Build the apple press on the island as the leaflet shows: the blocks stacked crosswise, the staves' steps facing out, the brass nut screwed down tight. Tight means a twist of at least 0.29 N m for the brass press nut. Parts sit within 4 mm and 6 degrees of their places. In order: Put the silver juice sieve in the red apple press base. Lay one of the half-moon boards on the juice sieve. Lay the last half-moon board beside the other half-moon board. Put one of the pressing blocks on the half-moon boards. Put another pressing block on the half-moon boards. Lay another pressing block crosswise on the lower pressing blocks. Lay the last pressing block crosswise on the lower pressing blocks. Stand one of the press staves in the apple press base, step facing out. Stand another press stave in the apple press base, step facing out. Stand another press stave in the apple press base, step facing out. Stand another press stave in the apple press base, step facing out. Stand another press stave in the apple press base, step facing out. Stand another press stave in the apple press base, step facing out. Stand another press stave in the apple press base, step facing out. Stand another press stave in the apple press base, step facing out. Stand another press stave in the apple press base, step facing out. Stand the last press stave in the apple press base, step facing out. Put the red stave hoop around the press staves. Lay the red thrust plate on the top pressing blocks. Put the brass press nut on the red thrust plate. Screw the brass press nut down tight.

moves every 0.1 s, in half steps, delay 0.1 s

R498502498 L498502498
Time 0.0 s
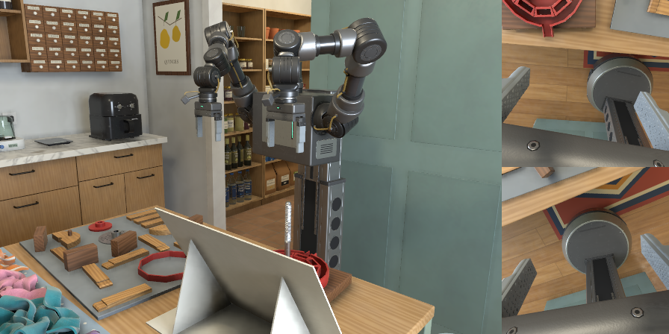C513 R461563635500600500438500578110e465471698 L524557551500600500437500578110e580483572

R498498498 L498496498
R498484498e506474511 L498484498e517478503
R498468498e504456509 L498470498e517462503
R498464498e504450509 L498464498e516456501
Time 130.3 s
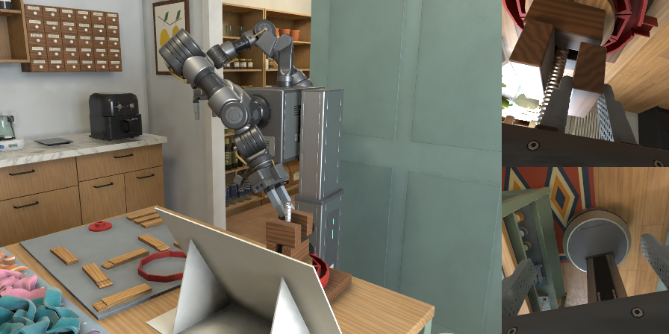C513 R449556735500600500556500583110e510463748 L524594518545582466560500580027e451492554

hold
L497500496
hold
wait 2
L497504496
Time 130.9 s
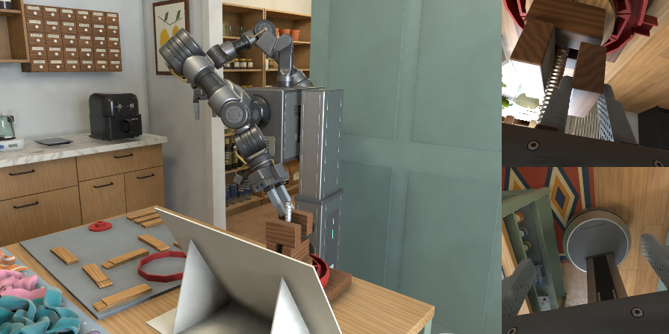C513 R448556735500600500556500583110e510463748 L524593518545582466560500580027e451492554

L497506495
L495510493
L494514491500500498500
L492516489
L492516491
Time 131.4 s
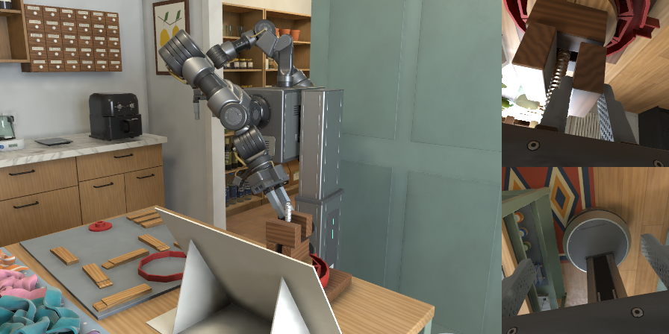C513 R449556735500600500556500583110e510463748 L524595518546582465560500580027e450493554

L493514493
L497512495
hold
L499506496
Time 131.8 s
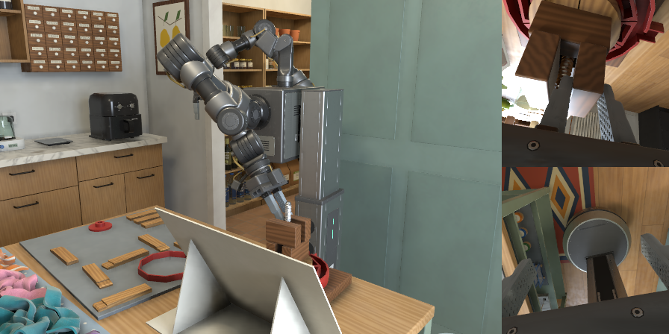C513 R448556735500600500556500583110e510463748 L523597517546582465560500580027e449495553

hold
hold
L497506496500500500510
L497506496500500500507
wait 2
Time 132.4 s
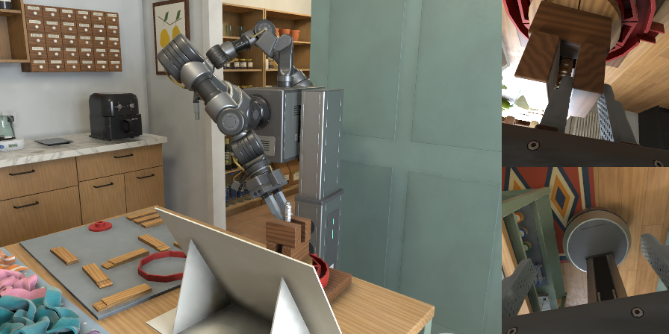C513 R449556735500600500556501583110e510463748 L523597516546582465560500580034e449496553

hold
hold
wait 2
L498500498
L498496498
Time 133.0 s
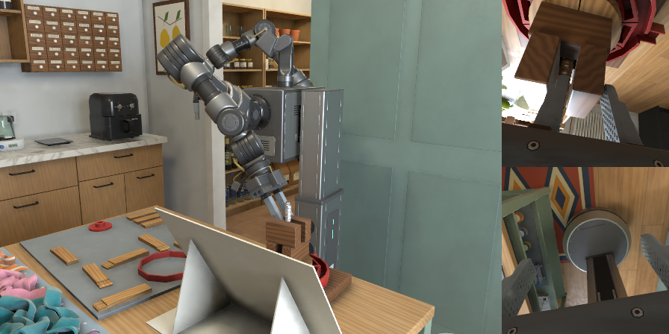C513 R448556735500600500556500583110e510463748 L523598516546582465560500580034e449496553

L496490499
L494486501
L492478502
L490470502
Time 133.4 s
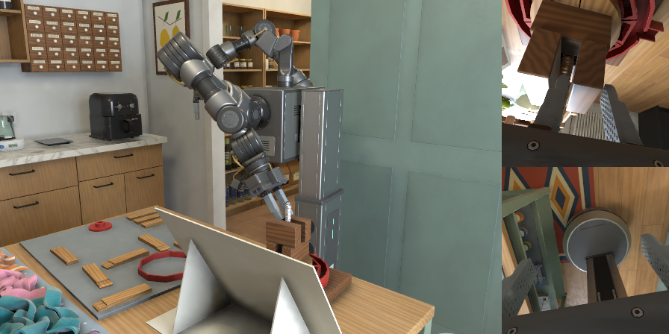C513 R448556735500600500556500583110e510463748 L522595517546582465560500580034e449493555

L484466503502502500500
L477468507504504499500
L467474507508508498500
L455484509514514497500
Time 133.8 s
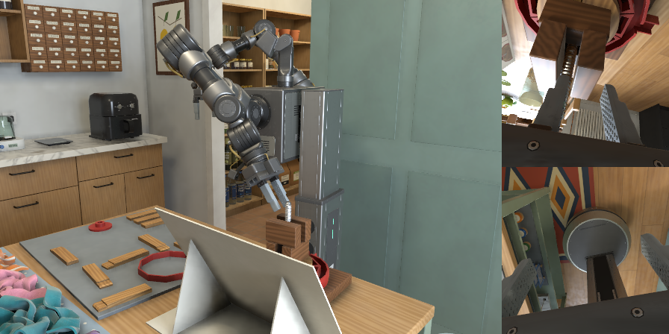C513 R449556735500600500556500583110e510463748 L520589518546582465561499579034e448488559

L441496510520518498500
L431508512522522498509
L421520514524526497500
L413530515528530496500
